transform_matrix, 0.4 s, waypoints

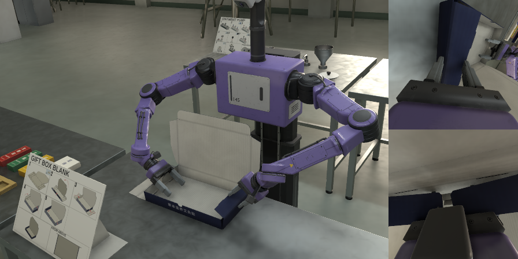R 477 -142 820, -2 83 -56, -100 -3 0, 80. L 464 152 868, 4 -69 -72, 3 -72 69, 45. Base. Camera 1508 856 1776, -69 -58 -44, -61 79 -8
right matrix: 0.016 -1.000 -0.022 0.477 -0.559 -0.027 0.829 -0.142 -0.829 -0.001 -0.559 0.820; gripper: 0.080
left matrix: 0.999 0.033 0.037 0.464 0.049 -0.724 -0.688 0.152 0.004 0.689 -0.725 0.868; gripper: 0.045
base: 0.000 0.000 0.000

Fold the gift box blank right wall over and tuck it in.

right matrix: 0.016 -0.999 -0.027 0.476 -0.575 -0.032 0.818 -0.143 -0.818 0.003 -0.575 0.808
left matrix: 0.999 0.048 0.008 0.465 0.048 -0.990 -0.136 0.145 0.002 0.136 -0.991 0.853; gripper: 0.031
